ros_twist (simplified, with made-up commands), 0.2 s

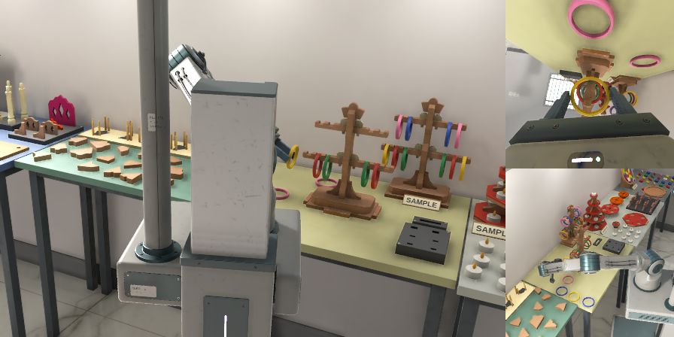R 573 -97 128, -37 -80 -47, 93 -29 -23, 76. Base. Camera -1018 -86 692, 93 6 -36, 8 -100 4

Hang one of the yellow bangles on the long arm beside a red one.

twist: {linear: {x: -0.026, y: -0.045, z: 0.006}, angular: {x: -0.41, y: 0.21, z: 0.04}}
gripper: {position: 0.072}
cmd_vel: {linear: {x: 0.000, y: 0.000}, angular: {z: 0.00}}
